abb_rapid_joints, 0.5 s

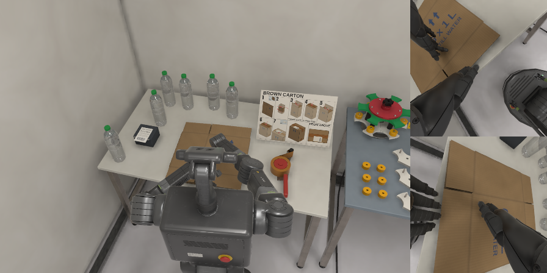R joints 65 -13 -78 24 61 -63 -14, 539 34 799, -21 -41 -89, 58 68 -45, 14, tips 56 104 75, 27 144 97, 15 121 124, -18 145 98, -40 121 87. L joints 31 22 -48 100 36 -101 35, 351 104 815, -54 14 -83, -81 20 56, 29, tips 56 -104 75, 27 -143 96, 4 -153 102, -18 -145 98, -40 -124 85. Torso joints 360. Base. Camera -554 -128 2228, 67 14 -73, 12 -99 -7
T_ROB_R: MoveAbsJ [64.7,-13.1,-78.1,23.6,60.8,-63.0,-13.7], vmax, fine, tool0;
T_ROB_R: g_MoveTo 13.6;
T_ROB_R: Set_thumb [55.8,103.6,74.8];
T_ROB_R: Set_index [26.5,143.5,96.6];
T_ROB_R: Set_middle [15.3,120.9,124.0];
T_ROB_R: Set_ring [-17.5,144.8,97.7];
T_ROB_R: Set_little [-39.8,121.3,87.3];
T_ROB_L: MoveAbsJ [30.7,22.1,-48.5,99.7,35.6,-100.7,35.4], vmax, fine, tool0;
T_ROB_L: g_MoveTo 29.3;
T_ROB_L: Set_thumb [55.6,-103.9,74.6];
T_ROB_L: Set_index [26.5,-143.2,96.5];
T_ROB_L: Set_middle [4.4,-153.2,101.9];
T_ROB_L: Set_ring [-17.6,-145.0,97.6];
T_ROB_L: Set_little [-39.8,-123.5,84.8];
Set_torso [360.1];
Set_base [0.0,0.0,0.0];

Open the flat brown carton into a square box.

T_ROB_R: MoveAbsJ [64.0,-11.0,-77.8,27.7,59.6,-62.9,-11.8], vmax, fine, tool0;
T_ROB_R: g_MoveTo 32.4;
T_ROB_R: Set_thumb [54.9,103.5,75.7];
T_ROB_R: Set_index [26.4,143.0,97.2];
T_ROB_R: Set_middle [2.4,157.2,97.5];
T_ROB_R: Set_ring [-17.5,144.1,97.9];
T_ROB_R: Set_little [-39.6,122.9,85.1];
T_ROB_L: MoveAbsJ [30.5,22.2,-48.5,100.1,35.4,-100.6,35.4], vmax, fine, tool0;
T_ROB_L: g_MoveTo 29.7;
T_ROB_L: Set_index [26.5,-143.3,97.3];
T_ROB_L: Set_middle [4.4,-153.4,101.8];
T_ROB_L: Set_ring [-17.7,-145.2,97.1];
T_ROB_L: Set_little [-39.9,-124.5,84.0];
Set_torso [359.2];
Set_base [0.9,0.1,0.0];
